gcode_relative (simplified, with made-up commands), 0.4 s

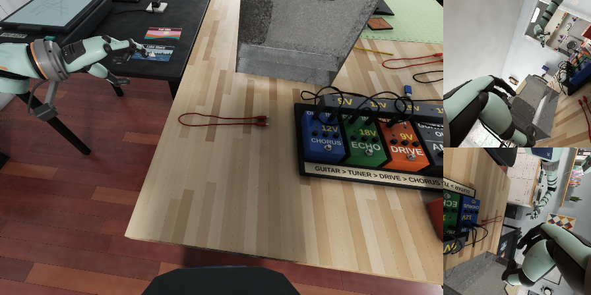R 498 -422 300, 73 23 -64, -30 96 0, 14, tips 14 21 91, 14 58 92, 5 37 62. L 541 158 223, 40 -60 -69, -16 70 -70, 41, tips 12 -3 98, 13 -76 99, 6 -36 62. Base. Head -1 44. Camera 191 -3 473, 54 -2 -84, -2 -100 0

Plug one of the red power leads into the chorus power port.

T1 G91 G1 X0.4 Y0.2 Z0.3 A0.0 B0.0 C0.0 S14.2
T2 G91 G1 X11.8 Y-73.4 Z-37.3 A-4.2 B20.5 C7.5 S40.7
